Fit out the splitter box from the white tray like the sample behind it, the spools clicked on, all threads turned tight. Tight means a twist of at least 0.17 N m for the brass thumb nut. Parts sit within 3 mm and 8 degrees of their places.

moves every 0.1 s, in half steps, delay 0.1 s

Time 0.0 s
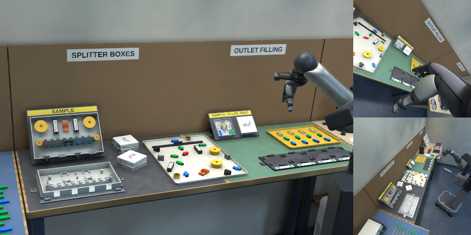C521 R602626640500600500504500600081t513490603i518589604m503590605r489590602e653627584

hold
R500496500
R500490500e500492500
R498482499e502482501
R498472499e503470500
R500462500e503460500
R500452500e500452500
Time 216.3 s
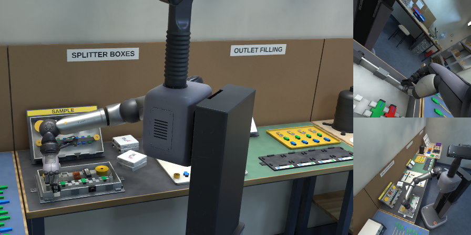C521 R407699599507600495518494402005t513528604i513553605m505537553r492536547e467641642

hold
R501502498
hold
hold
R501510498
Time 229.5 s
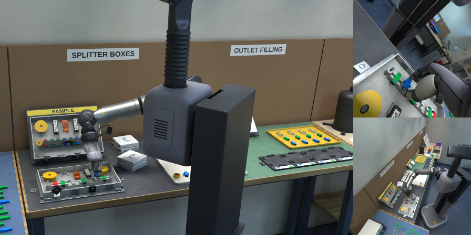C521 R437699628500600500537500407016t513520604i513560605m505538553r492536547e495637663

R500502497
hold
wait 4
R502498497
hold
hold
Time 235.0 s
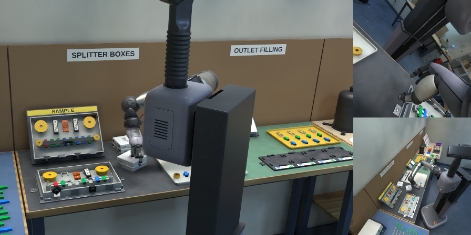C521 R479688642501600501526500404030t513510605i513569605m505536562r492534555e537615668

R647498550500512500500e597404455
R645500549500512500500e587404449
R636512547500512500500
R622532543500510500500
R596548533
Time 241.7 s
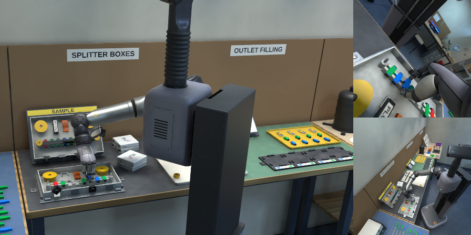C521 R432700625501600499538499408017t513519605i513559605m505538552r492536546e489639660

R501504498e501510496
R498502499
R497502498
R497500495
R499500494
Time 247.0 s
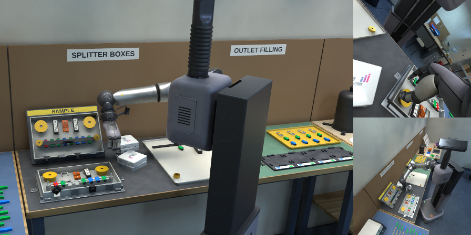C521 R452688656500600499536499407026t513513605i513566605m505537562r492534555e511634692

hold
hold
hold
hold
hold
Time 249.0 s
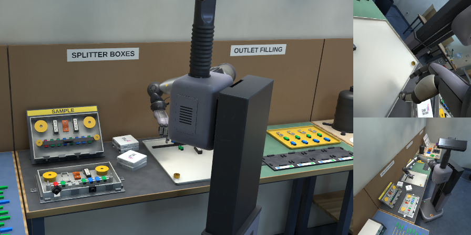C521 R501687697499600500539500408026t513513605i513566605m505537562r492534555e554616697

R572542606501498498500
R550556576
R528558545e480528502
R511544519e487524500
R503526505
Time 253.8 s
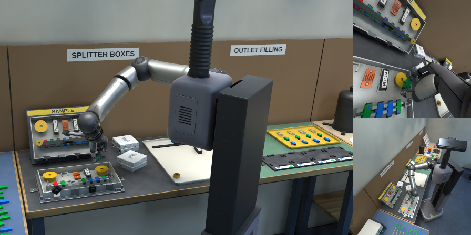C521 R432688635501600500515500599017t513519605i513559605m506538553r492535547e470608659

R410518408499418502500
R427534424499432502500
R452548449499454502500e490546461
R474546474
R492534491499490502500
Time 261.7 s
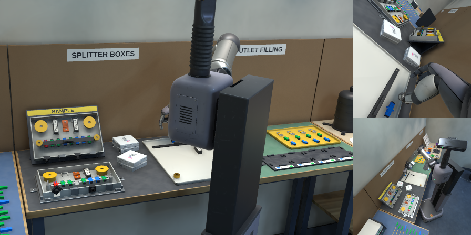C521 R502690729500600500403500477030t513510605i513568605m505537562r492534556e550592696

R532550533500488500500
R516536515
R505522504
R500512500
hold
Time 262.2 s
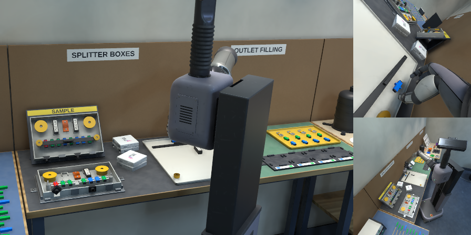C521 R508699735500600500405500470030t513510605i513568605m505537562r492534556e551603698

hold
R500500497
hold
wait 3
R499502494500498500500
R500506490
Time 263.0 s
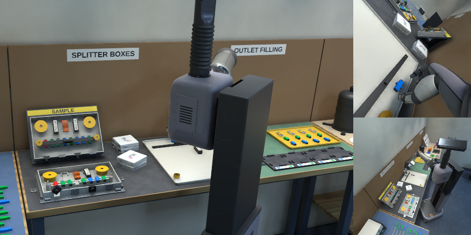C521 R508700735500600500405500470030t513510605i513568605m505537562r492534556e551603698

R500516490
R501524493500498500500
R501528496
R502528497t500505500i500496500
R500522497t500506500i500495500
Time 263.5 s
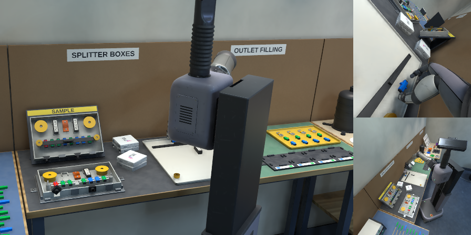C521 R508705734500600500405500468029t513510605i513568606m505537562r492534556e550607698

R500516497i500495500
Rt500505500i500494500
Rt500504500i500494500
Rt500504500i500494500
Rt500501500
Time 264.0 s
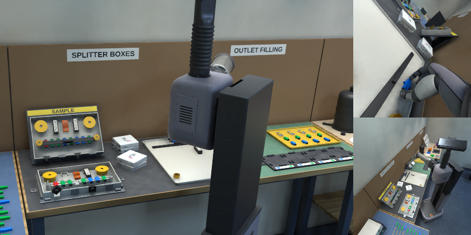C521 R508707734500600500405500468018t513517605i513560606m506537562r492534556e549608699

R500488497t500505499i500495499
R500478497t500510498i501491498m500500498r500500498
R498464496t501514497i502487497m500500497
R497454495r500500497
R490444487500504500500t501514497i502486496m500500497
R480436474501510498500m500500497r500500498
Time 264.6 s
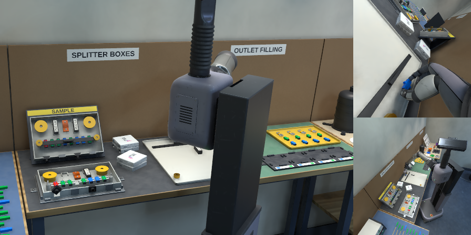C521 R508702734499600500405499469017t513518604i513558606m506537560r492534553e552605698

R460430448500520500500r500500498
R442430423500530500500m500500497r500500498e485394478
R427448399498538499500e487412477
R420470385498544499500m500500498r500500498e495440481
R419486384498544499500m500500498r500500498
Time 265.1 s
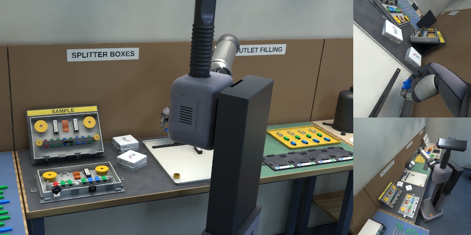C521 R496688720500600500401500487017t512518605i513558605m506537555r492534550e551585694

R422496389498542499500
R424498396500538500500
R428498404500536500500t502514497m500501499r500501499
R429498423500532500500
R434498442500528500500
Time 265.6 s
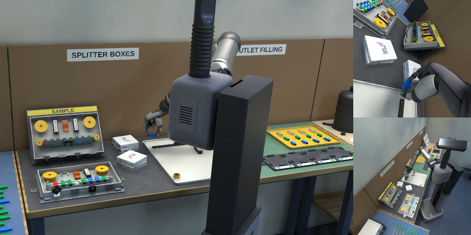C521 R480688698500600500401500516017t513518605i513558605m506537553r492534548e552590695

R440498460500522500500
R445498469500520500500t501514497r500501499
R442498467502520501500
R434498458502522501500
R420498436502526501500
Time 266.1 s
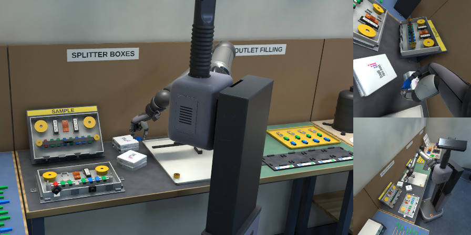C521 R467688689501600500406501533017t513518605i513558605m506538553r492536547e544598699

R411498413499532502500
R407500385499536502500
R416500364499540502500
R433500350500546503500e319522445
R447498342500548503500e328532427
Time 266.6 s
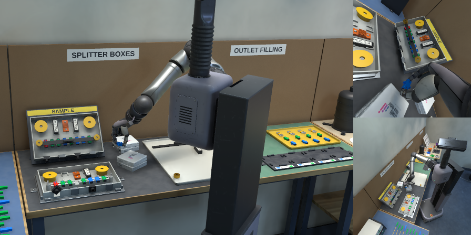C521 R449688669501600500417501556017t513518605i513558605m506538553r492536547e509598695

R440498347500550503500e339540410
R425498356499550502500e351542391
R411498362500550500500e365546374
R405502365500548500500e384552366
R415520376500544500500
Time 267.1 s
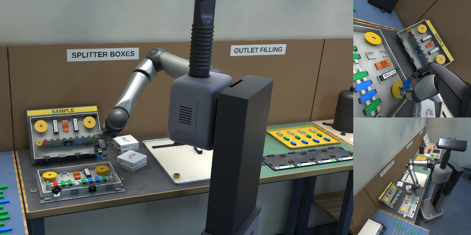C521 R433688638500600500443500582017t513518605i513558605m506538553r492536547e477607672

R428540394499538502500
R452554429499526502500
R473556460499514502500
R490544484
R497526495
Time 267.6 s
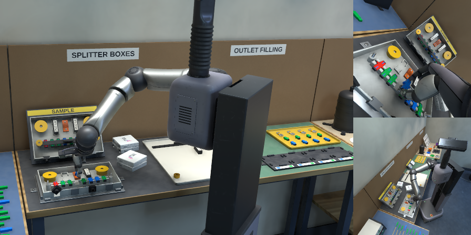C521 R421697621500600500463500593017t513518605i513558605m506538553r492536547e468618653

R498512499
hold
hold
hold
R502502501506500499500
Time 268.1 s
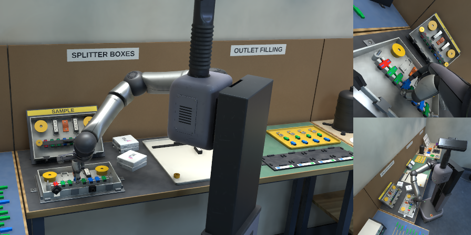C521 R421699621500600500463500593017t513518605i513558605m506538553r492536547e468619653

R500506503510498497500
R500508503
R500506503
R500504503
hold
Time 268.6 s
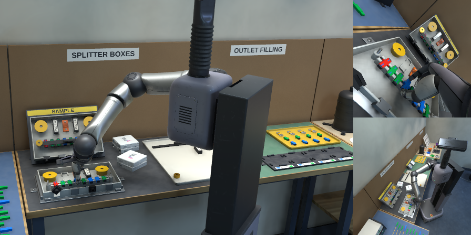C521 R421701621501600504462497592017t513518605i513558605m506538553r492536547e468620651

R497502500
R497500498
R500500497
R502500497
R506500499
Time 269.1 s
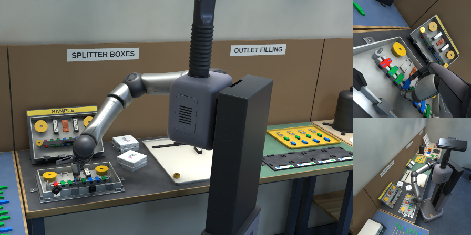C521 R420701621501600504462497592017t513518605i513557605m506538553r492536547e467620651

R504500501
hold
R499500502
R497500500
R498500499
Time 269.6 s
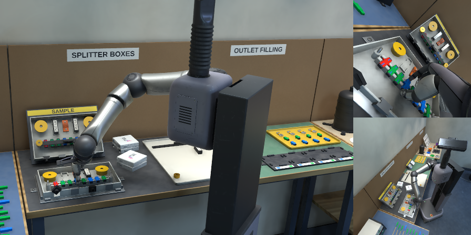C521 R420701621501600504462497592017t513518605i513557605m506538553r492536547e468620651

R500500497
R502500497
hold
R503502500t499515497
hold
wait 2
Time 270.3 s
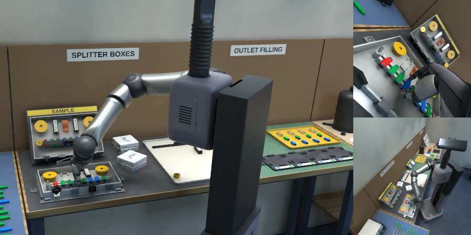C521 R420702621501600504462497592017t513518605i513558605m506538553r492536547e468621651

hold
hold
R502500501
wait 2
R502502501
R502504501t500511498i501491498
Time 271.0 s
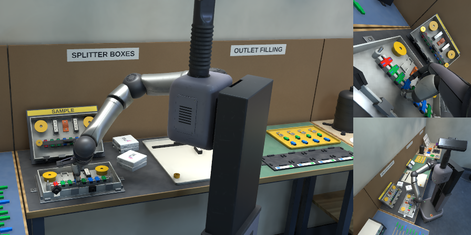C521 R420702621501600504462497592017t513518605i513557605m506538553r492536547e468621651

Rt500504499i500497499
R503504500t500499500i500501500
Rt500498500i500502500
Rt499497500i500503500
Rt500496500i500504500
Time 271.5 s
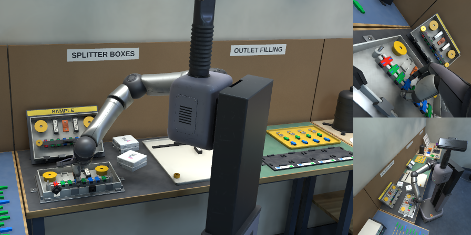C521 R421703622501600504462497592021t513516605i513560605m506538553r492536547e468621651

Rt500496500i500505500m500499504r500499504
Rt500498500i500504500m500500505
Ri500503500m500500505r500500505
R500500500t500501500m500500505r500499505
R500496500m500499504
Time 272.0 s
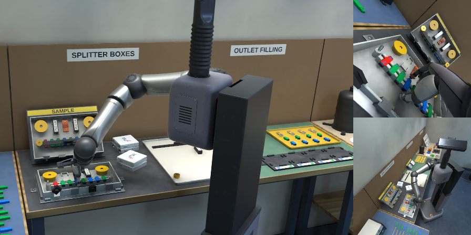C521 R421703622501600504462497592027t513512605i513565605m506537558r492535552e468621651

R500482500m500499504r500499503
R501462498
R501440498
R501426498
R500432500496500502500
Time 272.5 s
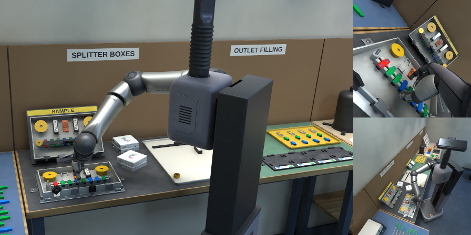C521 R421696622501600504462497592025t513513605i513566605m506536562r492534555e467616653

R502446501493500502500
R502466501
hold
R501494498498500499500
hold
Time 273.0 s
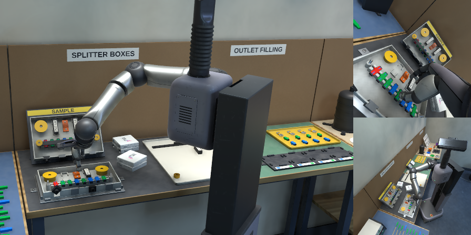C521 R421687622500600501462499592025t513513605i513566605m506536563r492534555e468611656

hold
hold
R501500498t500499500i500501501
Rt500494500i501507501m499501509
Rt500486501i504515501m498509527
Rt500480499i506519499m499533540
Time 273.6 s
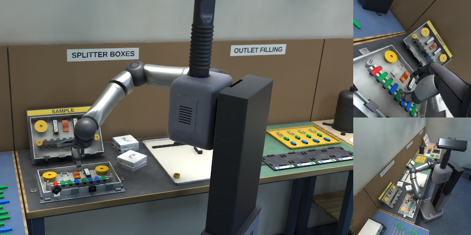C521 R421688622500600500462500592035t513507605i514573607m505537573r492534555e468611656

Rt500482498i505516498m500550532
Ri504509498m501541516
Ri502504499m502526503
hold
hold
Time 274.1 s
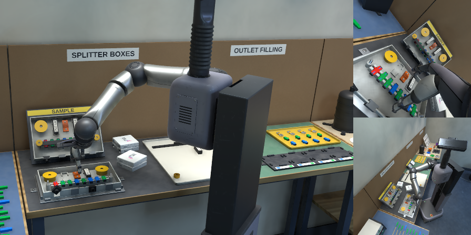C521 R421688622500600500462500592081t513490603i520589604m505588606r492534555e468611656

R516496515t500508501i500492501m500490499e510498523
R531496535t500511501i500488501e519494543
R556496565t500515501i500487501m500489500e532486572
R575498585t500512500i500490500m500488500e549482593
R591498604t500512500i500490500m500488500
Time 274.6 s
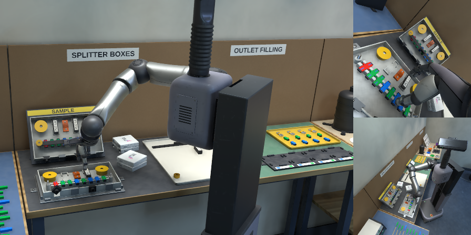C521 R428687631500600500462500592058t513504605i520575606m505575605r492534555e473610666

R599498613t500513500i500490500m500488500
R604498616t500512500i500490500m500488500
R603498618t500511500i500488500m500489500
R587498625t500502499i500498499m500498499
R569498635t500507499i500495499m500496499r500500498e628482579
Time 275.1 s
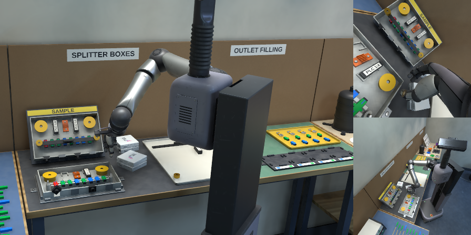C521 R449687656500600500462500592027t513519605i520560606m505558605r492534555e494603687

R559500641t500501500i500498500m499500500r499500500
R556500645t500503500i500495500m500497500
R564498641500500500500i500498500r500500501
R574498635t500503500
R587498628t500499500m500501500
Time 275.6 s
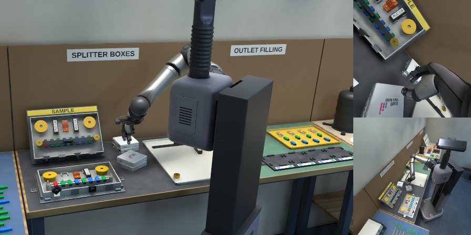C521 R463687687500600500461500592021t513522604i520556605m505557605r492534555e525601699

R596498620t500499500m500500501
R600500603t500499500
R601500585e679586456
R602502571e669600433
R605502564e652602412
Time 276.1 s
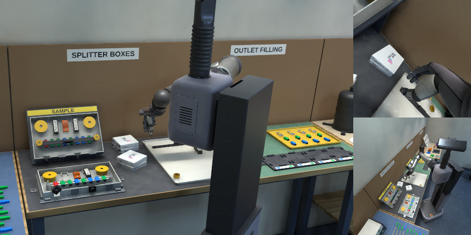C521 R483687709499600499461500592022t513522604i520557605m505557606r492534555e563614694

R619502562e638586395
R629504562
R624524566
R603544567
R566558552
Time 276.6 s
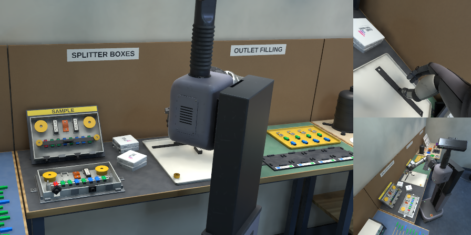C521 R509690722500600500461500592022t513522604i520557605m505557606r492534555e586626674

R535558533e502510494
R514544514
R505524504
R500510500
hold
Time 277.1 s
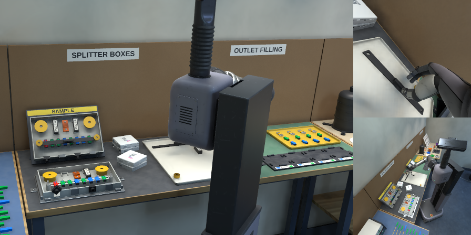C521 R513699727500600500462500592022t513522604i520557605m505557606r492534555e586627674

hold
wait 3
R497500498
R495500496
hold
hold
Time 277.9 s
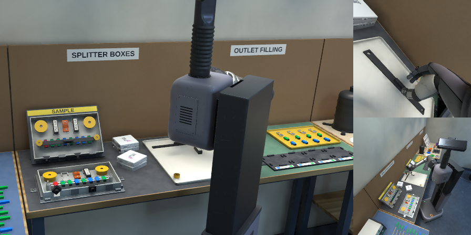C521 R513699726500600500462500592022t513522604i520557605m505557606r492534555e585628674

hold
R493502499
R488506498
R488514498
R491522498
R494526498
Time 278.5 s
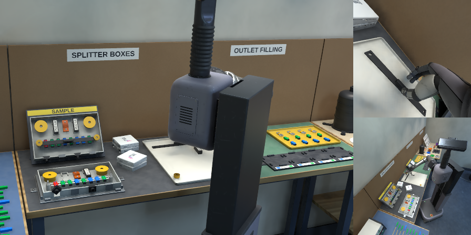C521 R512701726500600500462500592022t513522604i520557605m505557606r492534555e584628676

R497526498t500504500i500496500m500495499
R497520498m500494499
R498514499t500504500i500496500m500494500
R498508499t500504500i500495500m500495500
Rm500496500
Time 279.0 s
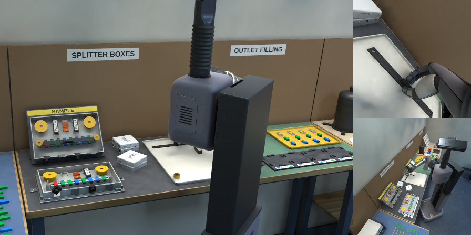C521 R511706726500600500462500592013t513526604i520553605m505551605r492534555e582628677

R498500499t500504500i500495500m500495500
R498496499t500504500i500495500m500495500
R498478499t500499500i500495500m500499500
R498454496i500495500m500500499
R488420486t500504499i500499499m500497499e518490484
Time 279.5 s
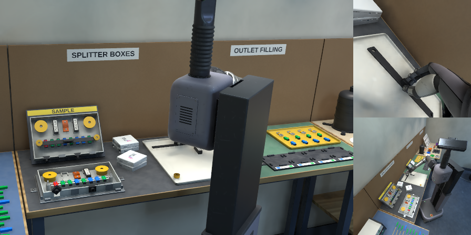C521 R511705726500600500462500592006t513528605i520547606m505547606r492534555e583628677

R476394473t501511497i499498498m500495498r500500499e518490484
R452384457t502515495i499497498m499493497r500500497e503490500
R428390445t501514495i499495498m499493497e480486525
R399410437t501513496i499494498
R380434435r500500498
